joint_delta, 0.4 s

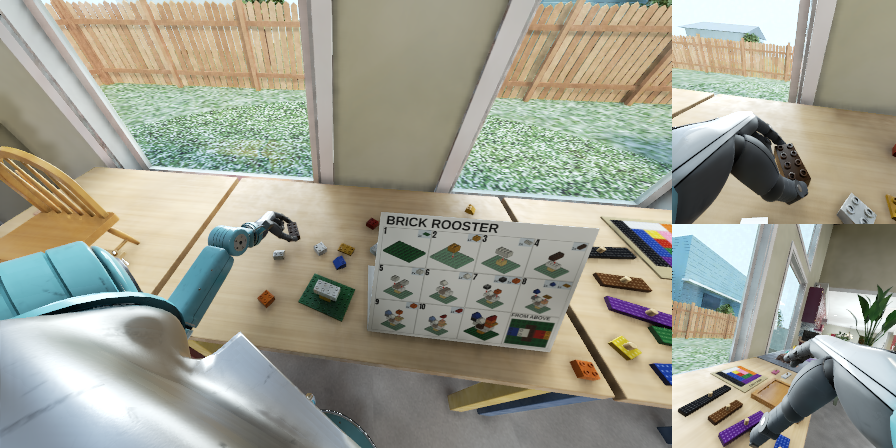R joints 32 3 15 117 -11 -65 36, 615 -383 274, 70 2 -71, 52 -69 50, 96, tips 15 -12 123, 21 106 124, 4 106 125. L joints -8 19 28 109 34 -45 48, 465 448 52, 58 -41 -70, -58 -81 -1, 38, tips 15 -11 125, 15 -84 126, 6 -44 70. Torso joints 251. Base. Head 36 46. Camera 156 47 585, 56 41 -72, 59 -81 0

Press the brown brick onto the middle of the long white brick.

L406552464606630489431485t501481498i501518498m500500496 B500500500
